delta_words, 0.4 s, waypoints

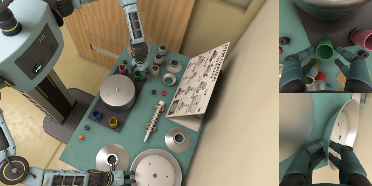R -19 1118 54, 72 69 7, 69 -72 7, 0, tips 19 -5 129, 19 6 131, -19 6 131, -19 -5 130. L 19 1087 620, 1 100 -1, -77 1 64, 50, tips 19 33 131, 19 -34 131, -19 -33 131, -19 33 131. Base. Camera 1143, 1 91 41, 100 -1 0

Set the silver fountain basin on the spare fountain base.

R left 1 up 8 away 1 tipaway 1 tipright 2t500532474i500454449m500455450r500545450 L right 1 up 6 close 1t500500500i500500500m500500500r500499500 B500500500
